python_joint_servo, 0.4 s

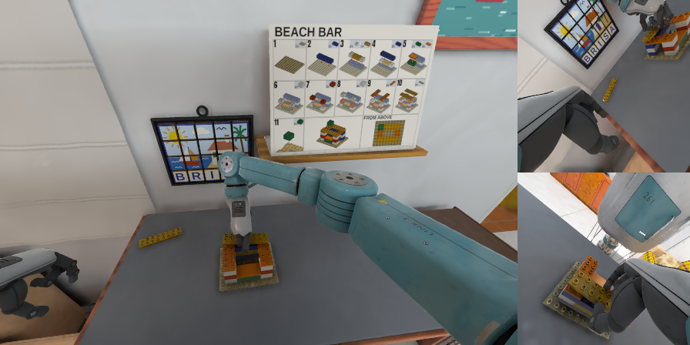R joints 87 7 -84 49 106 -106 -120, 500 -83 87, 5 -6 -100, -97 25 -6, 17, tips 16 23 107, 18 65 108, 7 45 65. L joints 95 84 -91 129 70 -52 27, 439 302 153, 1 0 -100, -91 42 0, 26, tips 15 -18 124, 15 -75 125, 7 -44 74. Torso joints 275. Base. Head -16 34. Camera 165 -24 549, 80 -23 -56, -28 -96 0
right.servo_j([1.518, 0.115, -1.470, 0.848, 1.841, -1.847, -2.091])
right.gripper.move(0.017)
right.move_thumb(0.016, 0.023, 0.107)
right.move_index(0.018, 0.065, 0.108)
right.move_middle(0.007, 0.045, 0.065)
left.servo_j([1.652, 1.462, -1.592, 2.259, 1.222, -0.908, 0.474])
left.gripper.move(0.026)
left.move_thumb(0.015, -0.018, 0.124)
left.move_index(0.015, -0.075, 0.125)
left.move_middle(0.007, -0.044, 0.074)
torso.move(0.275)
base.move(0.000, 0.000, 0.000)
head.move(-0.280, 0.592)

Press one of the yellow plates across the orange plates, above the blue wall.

right.servo_j([1.509, 0.112, -1.473, 0.832, 1.834, -1.842, -2.106])
right.gripper.move(0.002)
right.move_thumb(0.016, 0.025, 0.106)
right.move_index(0.018, 0.060, 0.106)
left.servo_j([1.653, 1.457, -1.591, 2.256, 1.222, -0.911, 0.475])
base.move(0.000, 0.000, 0.001)
head.move(-0.278, 0.592)
